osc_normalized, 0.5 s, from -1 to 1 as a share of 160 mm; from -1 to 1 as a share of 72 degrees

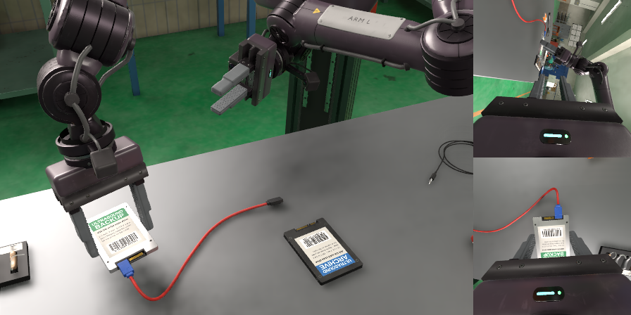R 686 -66 53, 11 24 -97, 86 -51 -3, 69. L 424 -40 122, 97 -23 -8, 11 12 99, 30. Camera 1036 267 560, -70 -32 -64, -41 91 0

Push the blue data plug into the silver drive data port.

[0.065, 0.039, -0.205, 0.000, -0.010, -0.050, -0.08, 0.000, 0.000, 0.000, 0.000, 0.000, 0.000, 0.45]
